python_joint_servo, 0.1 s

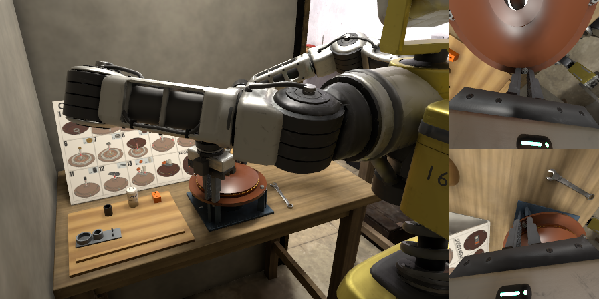R joints 96 -6 -122 58 -66 66 124, 508 37 90, 1 0 -100, -92 -38 -1, 13. L joints 98 49 -117 117 -95 69 0, 378 195 90, 0 0 -100, -93 -38 0, 13. Torso joints 431. Base. Camera -254 493 542, 80 -42 -42, -47 -88 -1
right.servo_j([1.681, -0.097, -2.135, 1.012, -1.149, 1.154, 2.167])
right.gripper.move(0.013)
left.servo_j([1.712, 0.855, -2.049, 2.041, -1.658, 1.198, -0.003])
left.gripper.move(0.013)
torso.move(0.431)
base.move(0.000, 0.000, 0.000)

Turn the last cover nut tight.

right.servo_j([1.655, -0.086, -2.082, 0.998, -1.199, 1.186, 1.653])
left.servo_j([1.712, 0.854, -2.047, 2.051, -1.661, 1.201, 0.523])
torso.move(0.429)
